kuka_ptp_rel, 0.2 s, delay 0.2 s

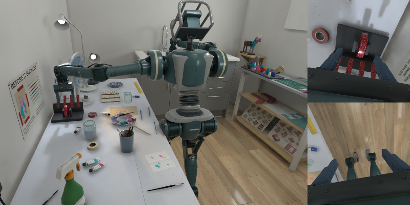R joints 98 20 -85 87 -83 98 -113, 478 -53 266, 0 0 -100, 0 -100 0, 110. L joints 103 106 -106 57 90 -85 132, 173 766 133, 2 -2 -100, -1 100 -2, 78. Torso joints 351. Base. Camera -1113 500 685, 88 -22 -42, -23 -97 3

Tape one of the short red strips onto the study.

R: PTP_REL {A1 -0.02, A2 -0.02, A3 -0.01, A4 -0.06, A5 -0.01, A6 -0.01, A7 -0.04}
L: PTP_REL {A1 0.20, A2 -0.91, A3 -5.01, A4 -1.87, A5 3.08, A6 3.77, A7 -1.18}
